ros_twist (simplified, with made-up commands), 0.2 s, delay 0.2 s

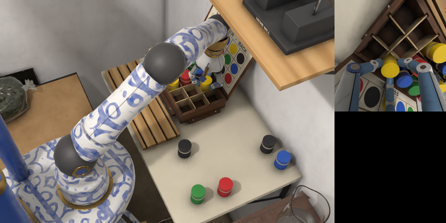R 591 28 924, -3 5 -100, 4 100 5, 39, tips 0 -27 146, 23 13 146, -24 14 146. Base. Camera -131 -556 2054, 39 42 -82, 74 -67 1

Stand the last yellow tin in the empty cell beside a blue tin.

twist: {linear: {x: -0.001, y: -0.002, z: 0.063}, angular: {x: 0.00, y: 0.00, z: 0.00}}
gripper: {position: 0.046}
thumb: {thumb_x: 0.000, thumb_y: -0.007, thumb_z: -0.001}
index: {index_x: 0.007, index_y: 0.005, index_z: -0.001}
middle: {middle_x: -0.005, middle_y: 0.002, middle_z: -0.001}
cmd_vel: {linear: {x: 0.000, y: 0.000}, angular: {z: 0.00}}
